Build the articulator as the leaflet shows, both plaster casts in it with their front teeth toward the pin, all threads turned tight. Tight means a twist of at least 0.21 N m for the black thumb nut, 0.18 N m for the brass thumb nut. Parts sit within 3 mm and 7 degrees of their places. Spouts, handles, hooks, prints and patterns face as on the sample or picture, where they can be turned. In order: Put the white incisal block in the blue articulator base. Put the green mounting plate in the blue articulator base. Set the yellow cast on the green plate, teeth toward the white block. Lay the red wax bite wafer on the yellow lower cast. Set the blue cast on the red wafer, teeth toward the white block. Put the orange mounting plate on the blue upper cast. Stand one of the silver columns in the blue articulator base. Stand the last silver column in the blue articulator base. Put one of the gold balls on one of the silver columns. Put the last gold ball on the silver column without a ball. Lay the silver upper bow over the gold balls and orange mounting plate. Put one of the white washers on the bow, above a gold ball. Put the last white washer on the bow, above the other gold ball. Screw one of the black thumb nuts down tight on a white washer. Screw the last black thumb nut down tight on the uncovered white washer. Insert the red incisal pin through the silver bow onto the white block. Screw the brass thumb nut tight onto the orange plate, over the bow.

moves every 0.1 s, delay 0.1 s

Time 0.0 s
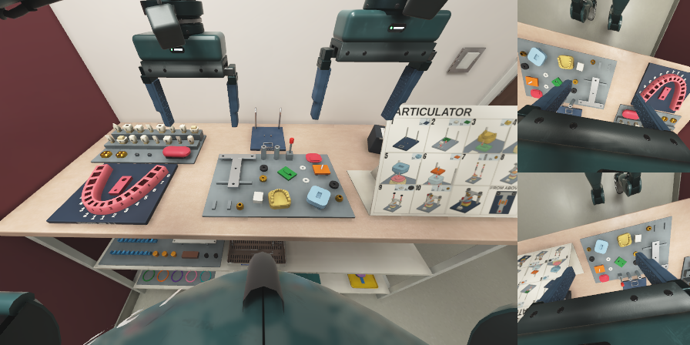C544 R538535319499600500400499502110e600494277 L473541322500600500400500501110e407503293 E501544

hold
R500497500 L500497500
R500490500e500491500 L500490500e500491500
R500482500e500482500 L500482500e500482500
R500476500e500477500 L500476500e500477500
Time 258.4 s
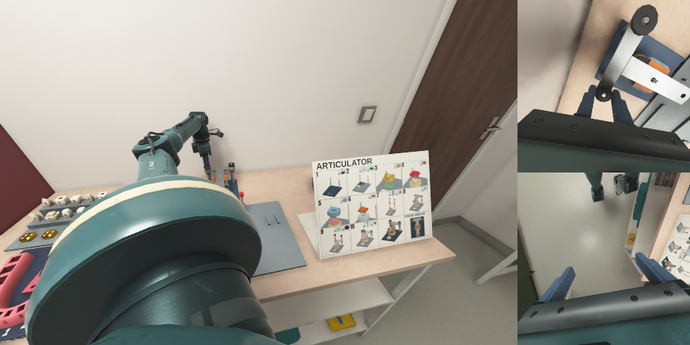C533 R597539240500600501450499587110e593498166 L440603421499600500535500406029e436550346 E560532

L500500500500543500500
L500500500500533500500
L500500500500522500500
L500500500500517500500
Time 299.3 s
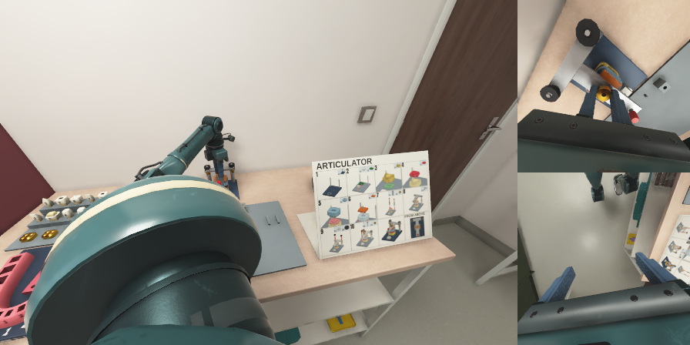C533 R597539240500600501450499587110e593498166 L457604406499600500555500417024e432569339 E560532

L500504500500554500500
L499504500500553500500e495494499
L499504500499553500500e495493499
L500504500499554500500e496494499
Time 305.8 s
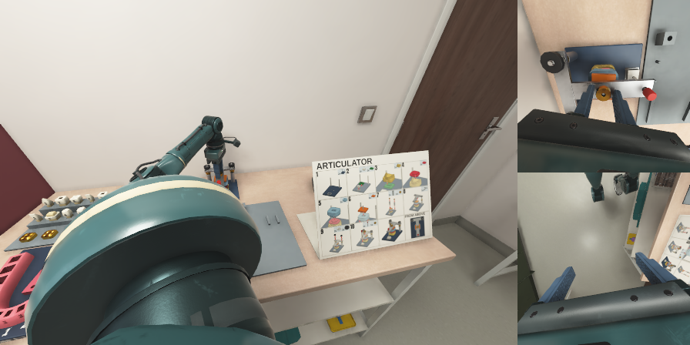C533 R597539240500600501450499587110e593498166 L457604406499600500491500400033e431568339 E560532

L500500500500447500500
L500499500500463500500
L500500500500484500500
hold
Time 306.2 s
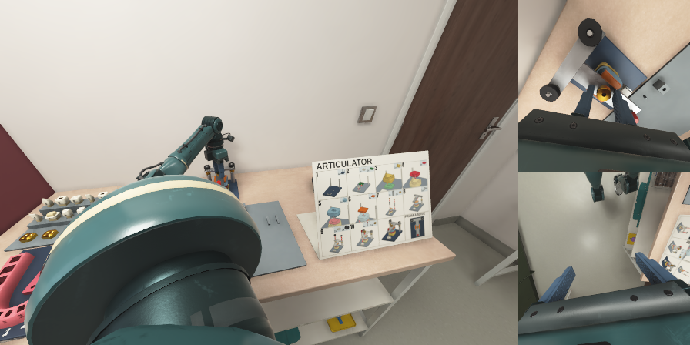C533 R597539240500600501450499587110e593498166 L457604406500600500565500424033e433571339 E560532

hold
hold
L500500500500500500484
hold
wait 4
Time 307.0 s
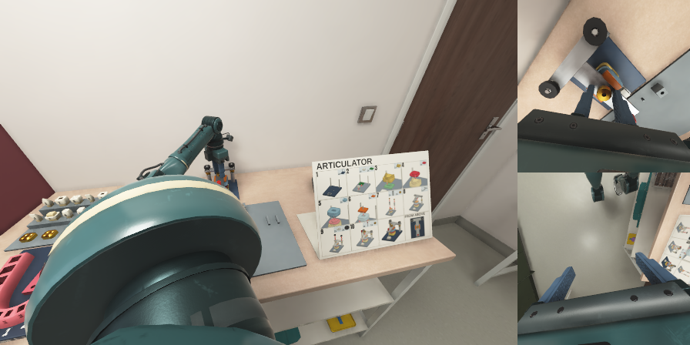C533 R597539240500600501450499587110e593498166 L457604406500600500567500426033e433571339 E560532

hold
hold
L500500500500499500500
L500500500500496500500
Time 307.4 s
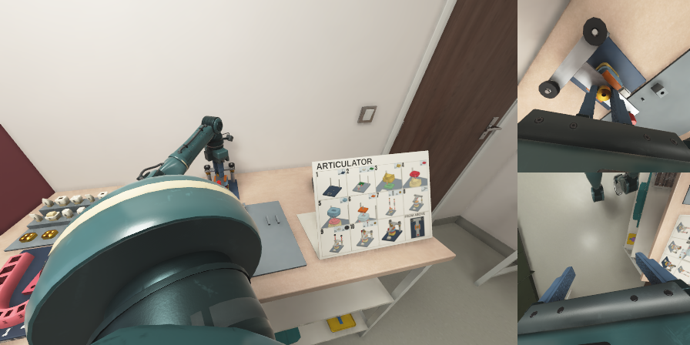C533 R597539240500600501450499587110e593498166 L457604406500600500567500426024e433571339 E560532

L500500500500493500490
L500500500500491500500
L500500500500492500500
L500500500500495500500
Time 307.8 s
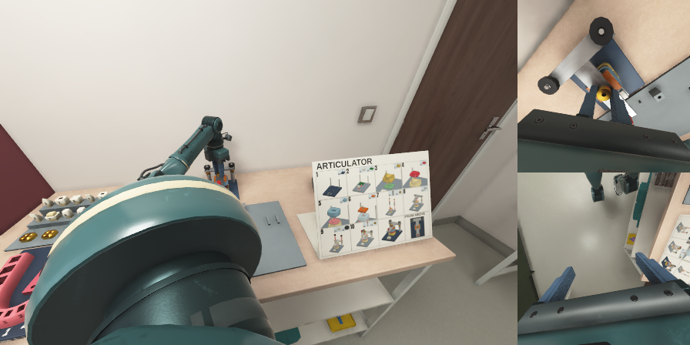C533 R597539240500600501450499587110e593498166 L457604406500600500575500433024e433571339 E560532

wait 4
L500502500
L500503500500501500500
L500504500500507500500
L500504500500515500500
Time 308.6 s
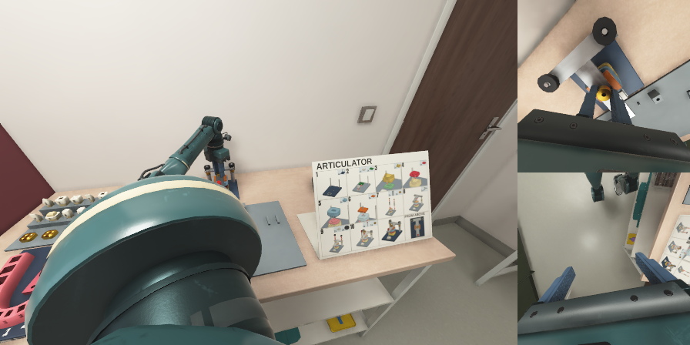C533 R597539240500600501450499587110e593498166 L457604407500600500576500435024e433571339 E560532

L500504500500531500500
L500504500500546500500e494493499
L500504500500554500500e493491499
L500504500500555500500
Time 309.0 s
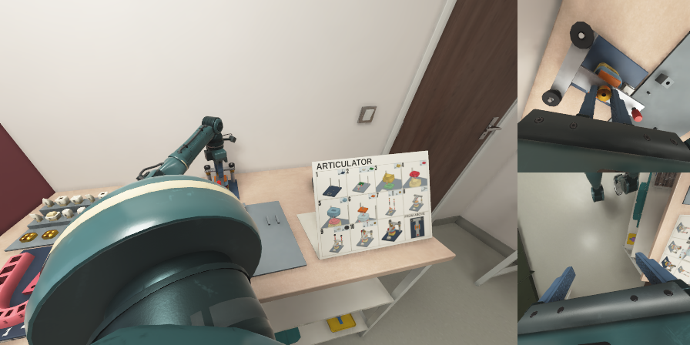C533 R597539240500600501450499587110e593498166 L457604407500600500544501410024e432570339 E560532

L500504500499555500500
L500504500499555500500
L500504499500556500500
L500504499500556500500
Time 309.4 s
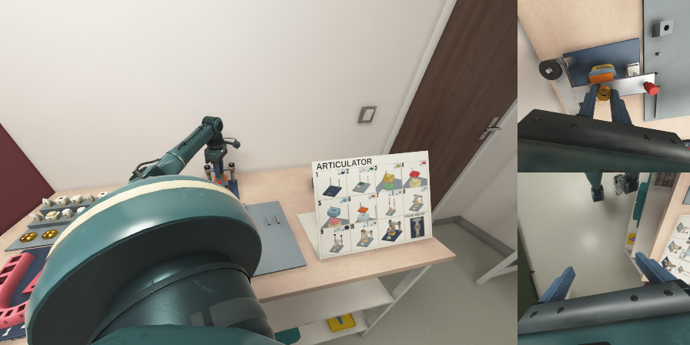C533 R597539240500600501450499587110e593498166 L457604407499600500468500405024e431567339 E560532

L500504499500555500500e495494499
L500504500499555500500
L500504500499555500500
L500504500500555500500
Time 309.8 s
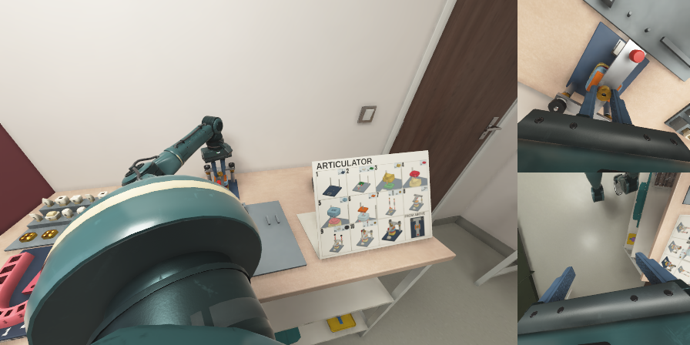C533 R597539240500600501450499587110e593498166 L457604407500600500415500448024e429564339 E560532

L499504499500556500500
L499503499500555500500e497495500
L499503499500556500500
L499503500500556500500
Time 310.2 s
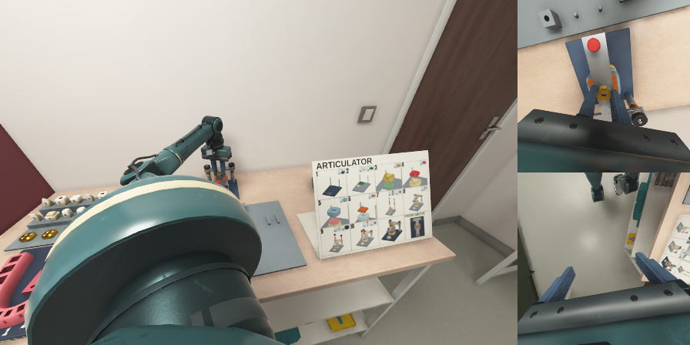C533 R597539240500600501450499587110e593498166 L457604407500600500405500533024e429563338 E560532

L499504500500555501500
L499504500500555501500
L499503500500555500500e498495500
L499503500500556500500
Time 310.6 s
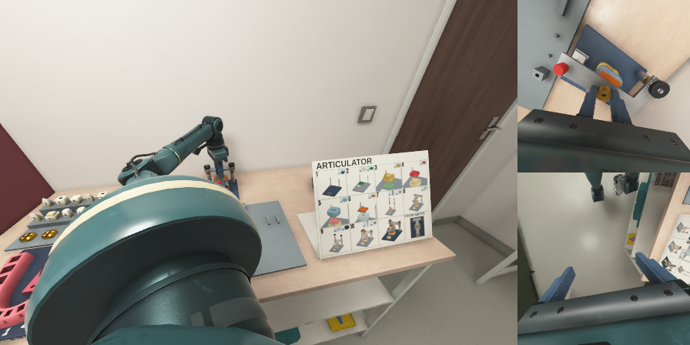C533 R597539240500600501450499587110e593498167 L457604407499600500456500590024e428562338 E560532

L499503500500556500500
L499503500500555500500
L499503500500555500500
L499503501500555500500e498496499
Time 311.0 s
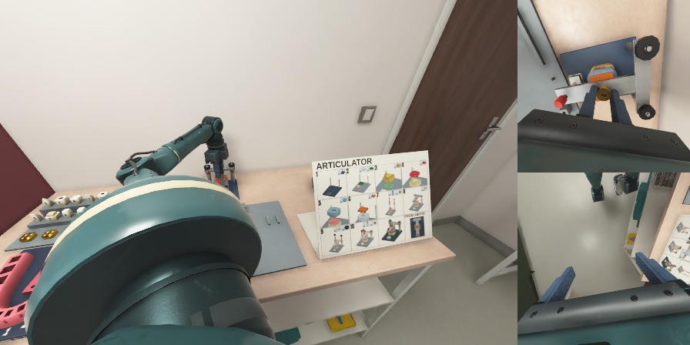C533 R597539240500600501450499587110e593498166 L457604406500600500534501594024e428561338 E560532

L499503501500555500500
L499503501500555500500
L499503501501555500500
L499503501501552500500e498498499
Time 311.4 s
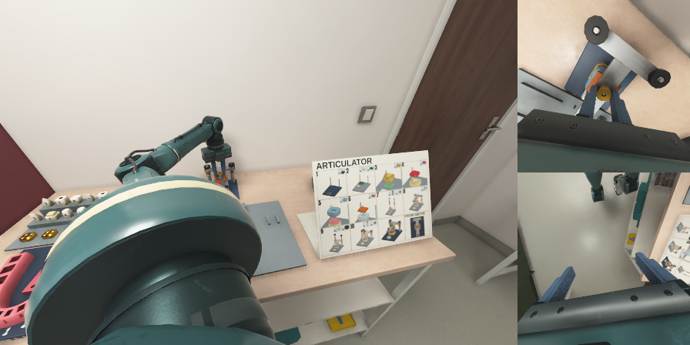C533 R597539240500600501450499587110e593498167 L457604406499600499590501543024e427559339 E560532

L499503501500534500500
L499503501500514500500
hold
L500503500
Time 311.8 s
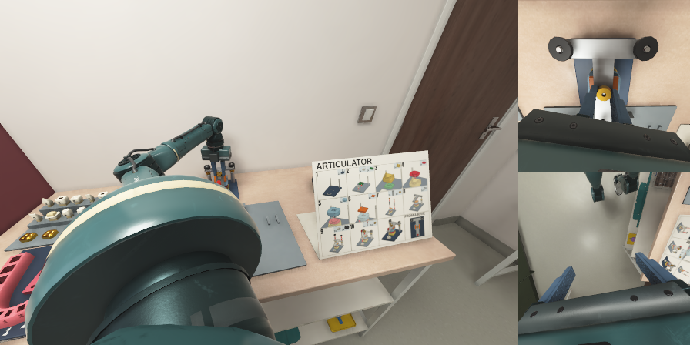C533 R597539240500600501450499587110e593498167 L457604407499600500600501495024e427559338 E560532

hold
L500501501
hold
hold
hold
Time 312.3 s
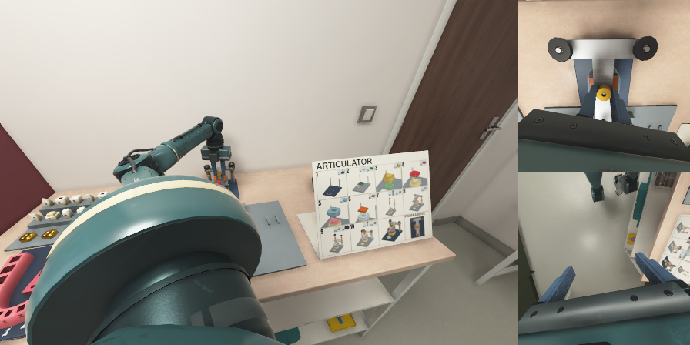C533 R597539240500600501450499587110e593498166 L457604406499600500600501495024e427559338 E560532

L500500500
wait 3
L500500500500500500510
L500500500500500500509
hold
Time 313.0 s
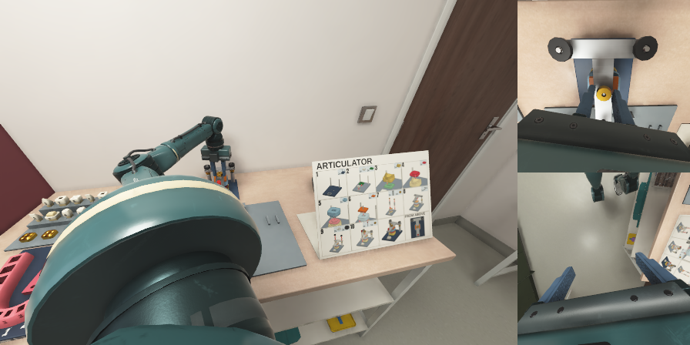C533 R597539240500600501450499587110e593498166 L457604406499600500600501495030e427559338 E560532

L500501500500487500500
L500502500500465500500
L500503500500450500500
L500501500500446500500
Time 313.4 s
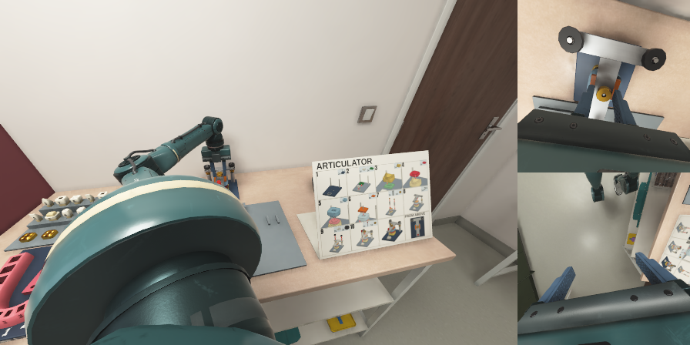C533 R597539240500600501450499587110e593498166 L457605406499600500596501526033e427559338 E560532

L500500500500446500500e500500500
L500500500500446500500
L500500500500446500500
L500500500500445500500
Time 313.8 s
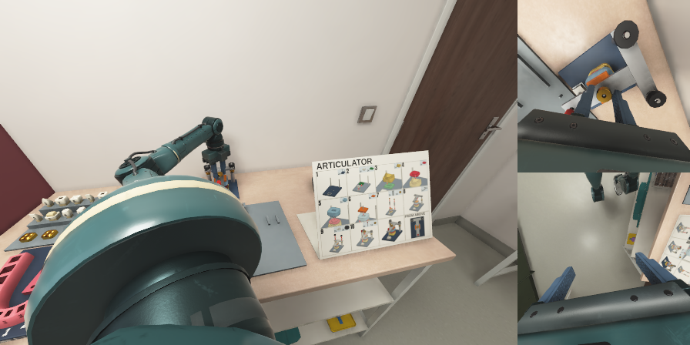C533 R597539240500600501450499587110e593498166 L457605406499600500550500587033e427560338 E560532

L500500500500446500500
L500499500500446500500e501501501
L500499500499446500500
L500499500500445500500
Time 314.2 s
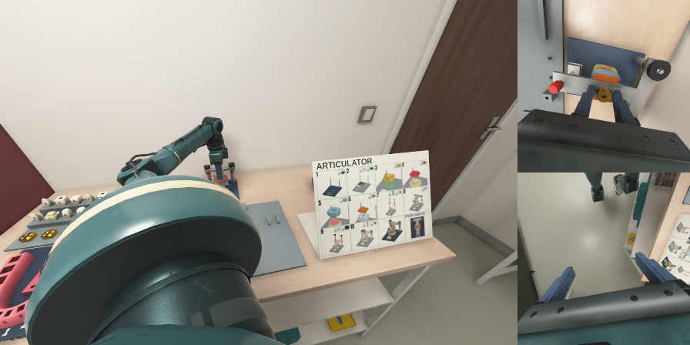C533 R597539240500600501450499587110e593498166 L457604406499600500474500597033e428562338 E560532

L500500500500445500500
L500501500500445500500e501502500
L500500500500445500500
L500499500500446500500
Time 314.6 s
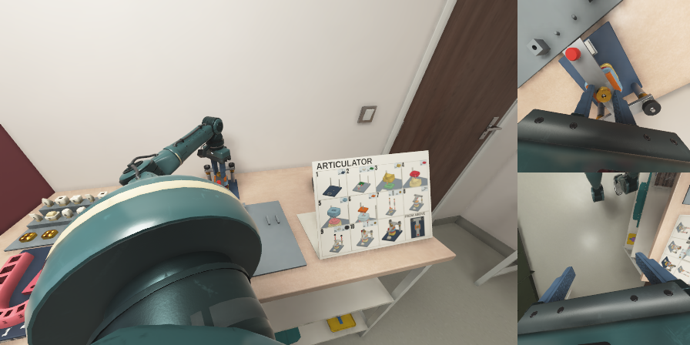C533 R597539240500600501450499587110e593498166 L457605406499600500413499550033e429563338 E560532

L500499500500446500500
L500500500500446500500e501503500
L500500500500445500500
L500500500500445500500
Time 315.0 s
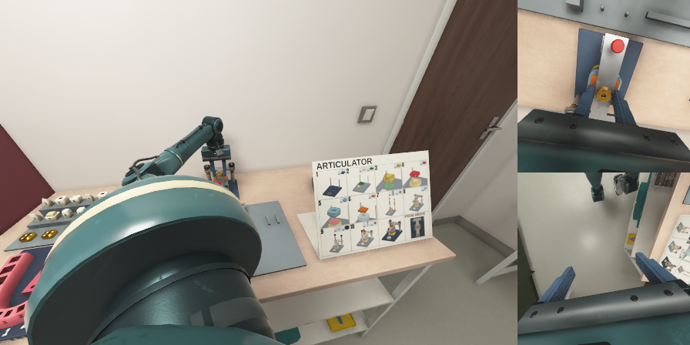C533 R597539240500600501450499587110e593498166 L457604406499600500401499484033e429565338 E560532

L500500500500446500500
L500500499500446500500e502504500
L500499500500445500500
L500499500500445500500
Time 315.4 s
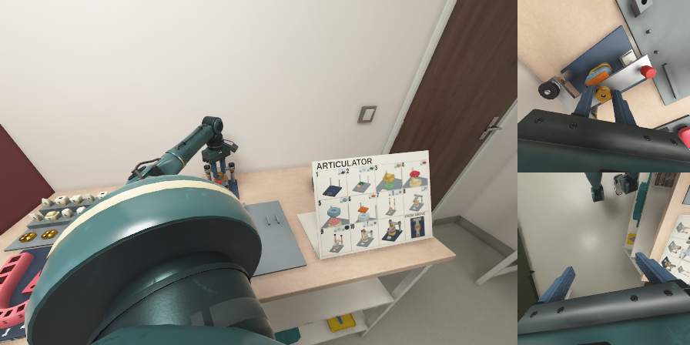C533 R597539240500600501450499587110e593498166 L457604406499600500441499419033e430567338 E560532

L500500500500446500500
L500500500500446500500e502504500
L500500500500446500500
L500499500500446500500
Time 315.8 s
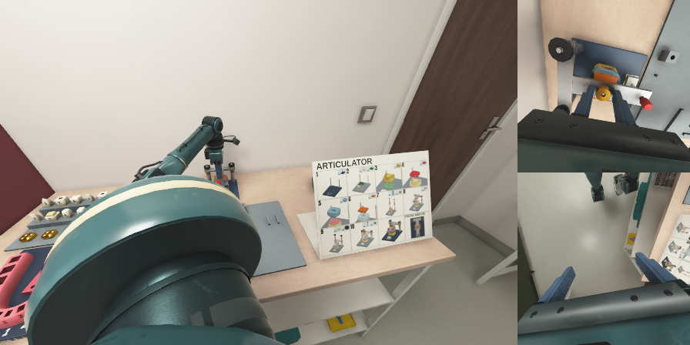C533 R597539240500600501450499587110e593498166 L457604406499600500526500403033e432569338 E560532

L501500500500459500500
L500500500500480500500
hold
L500500500
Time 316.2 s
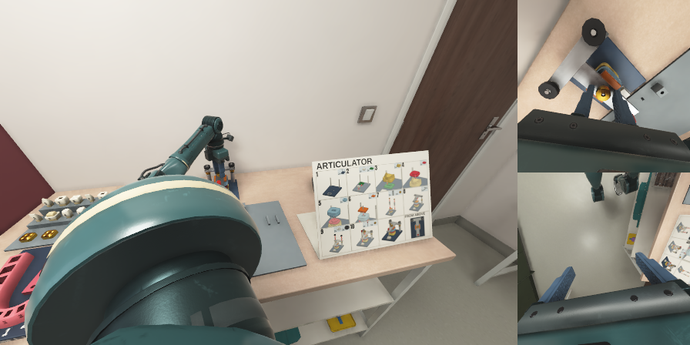C533 R597539240500600501450499587110e593498166 L457604406500600500567500426033e433571339 E560532

hold
hold
L500500500500500500484
hold
hold
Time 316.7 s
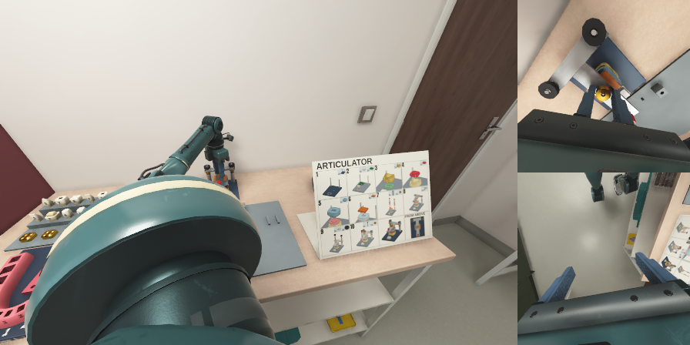C533 R597539240500600501450499587110e593498166 L457604406500600500567500426025e433571339 E560532

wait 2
L500501500500500500491
L500503500
L500504500500505500500
L500504500500511500500
L500504500500524500500
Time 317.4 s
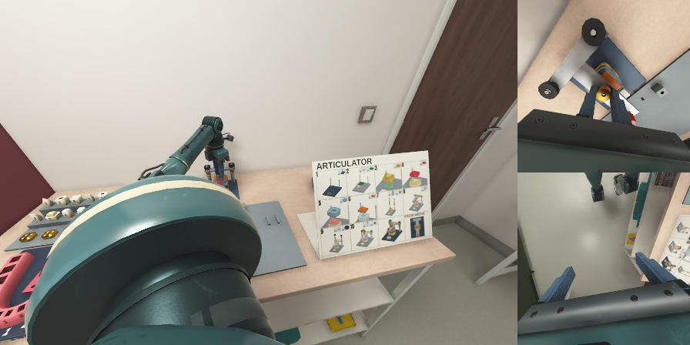C533 R597539240500600501450499587110e593498166 L457604406499600500567500425024e433571339 E560532

L500504500500540500500e494494499
L500504500500550500500
L500504500500553500500
L500504500500554500500
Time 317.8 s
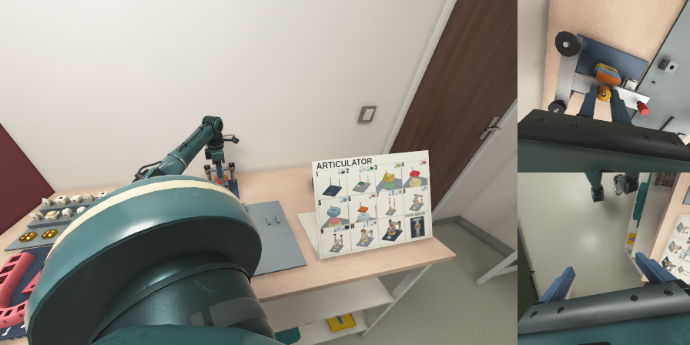C533 R597539240500600501450499587110e593498167 L457604407499600500521500402024e432569339 E560532

L500504500500554500500
L500504500500554500500e496493500
L500504500499554500500e496492499
L500504500499554500500e497494499
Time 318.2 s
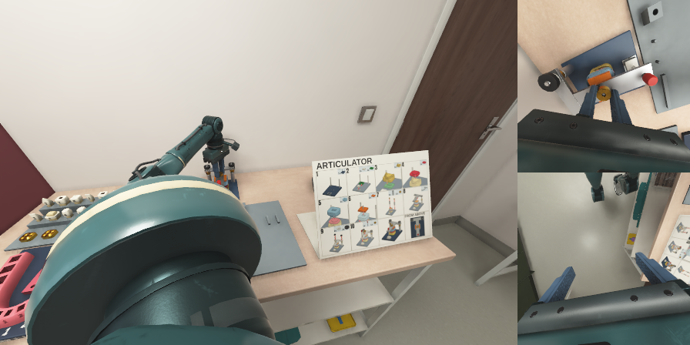C533 R597539240500600501450499587110e593498167 L457604407499600500456500410024e430567339 E560532

L500504500500554500500e497496499
L500504500500554500500
L500504500500555500500
L500504500500554500500
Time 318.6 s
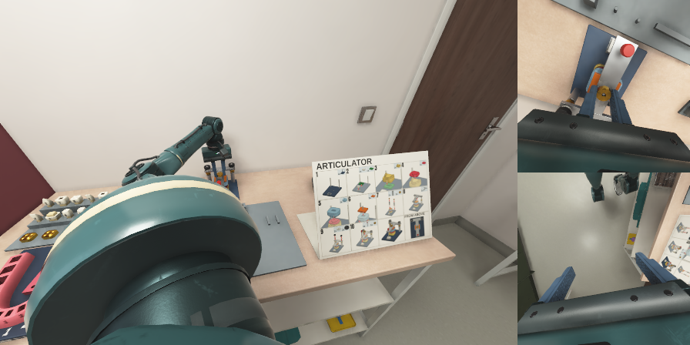C533 R597539240500600501450499587110e593498167 L457604407499600500403499476024e429565338 E560532

L500504500500554500500
L500504500500554500500
L500504500500554500500e497494500
L499504500500554500500
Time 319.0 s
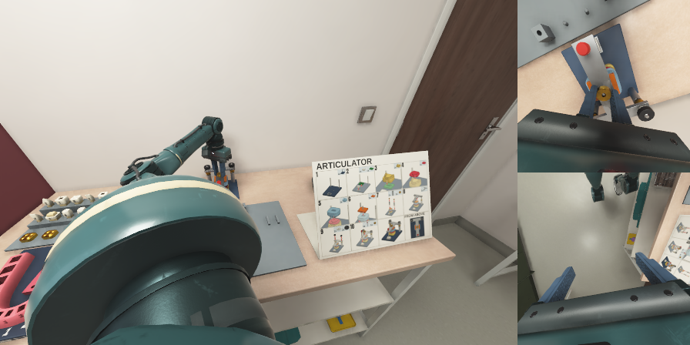C533 R597539240500600501450499587110e593498166 L457604407500600500413500550024e429564338 E560532

L499504500500554500500
L500504500500554501500
L500504500500554501500
L500504500500554500500
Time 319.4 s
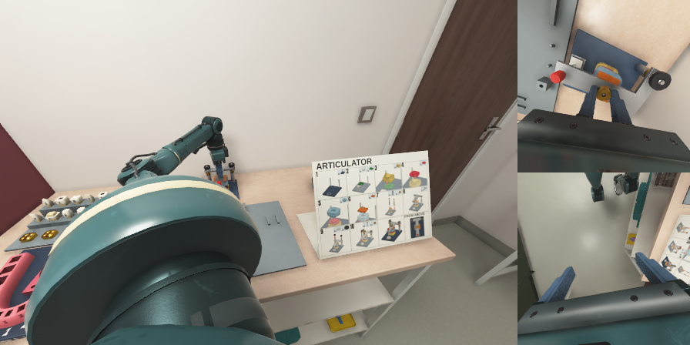C533 R597539240500600501450499587110e593498166 L457604407500600500472500596024e428562338 E560532

L499504500500554500500e498495501
L499504500500554500500
L499504500500554500500
L500504500500554500500
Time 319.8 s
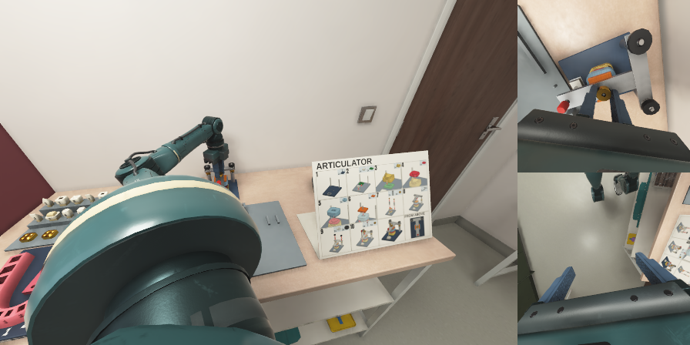C533 R597539240500600501450499587110e593498167 L457604407499600500547500588024e427560338 E560532

L500504500500554500500
L500504500500554500500
L499504500500554500500e498496500
L499504500500541500500
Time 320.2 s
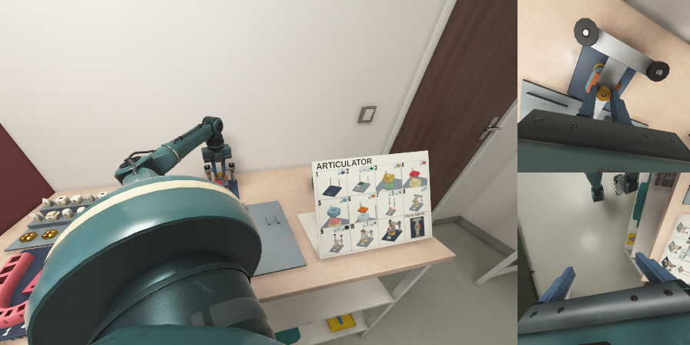C533 R597539240500600501450499587110e593498167 L457604406500600500592500540024e427560338 E560532

L499504500500520500500
hold
hold
L500501501
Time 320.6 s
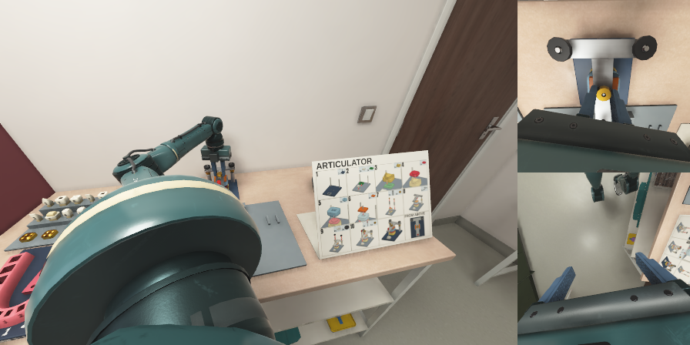C533 R597539240500600501450499587110e593498167 L457604407500600500600500494024e427559338 E560532

hold
hold
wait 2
L500501500500500500510
L500501500500500500509
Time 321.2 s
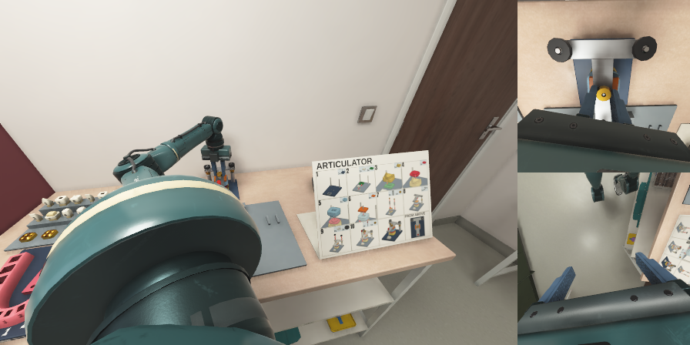C533 R597539240500600501450499587110e593498166 L457604407500600500600500494024e427559338 E560532

hold
hold
L500500500500490500500
L500501499500470500500
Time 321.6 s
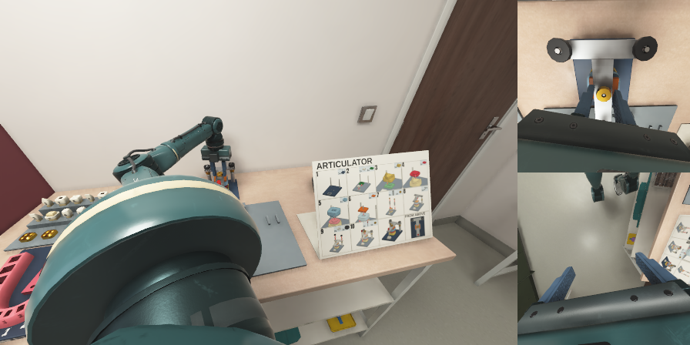C533 R597539240500600501450499587110e593498166 L457604406500600500600500495033e427559338 E560532

L500502499499453500500
L500502500499447500500
L500500501500446500500e500500500
L500500500500445500500
